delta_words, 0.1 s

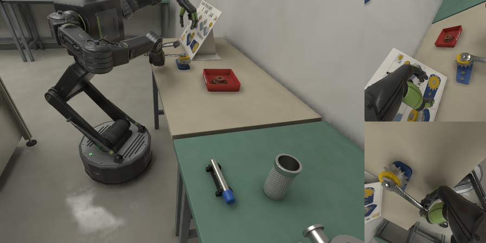R -95 407 1102, -1 12 99, 5 99 -12, 0, tips 16 39 124, 26 54 126, 8 54 125, -10 43 56, -22 42 51. L 44 299 1288, -1 100 0, -87 0 50, 50, tips 15 -14 124, 24 -79 125, 7 -80 125, -10 -40 66, -21 -39 59. Base. Camera 1325, 3 61 79, 100 -4 0

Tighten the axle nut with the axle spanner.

R right 1 up 1 away 22 cw 9t502524490i494485494m498490495r500500500l501500500 L right 0 open 1t500501500i500500500m500500500r500500500l500500500 B500500500
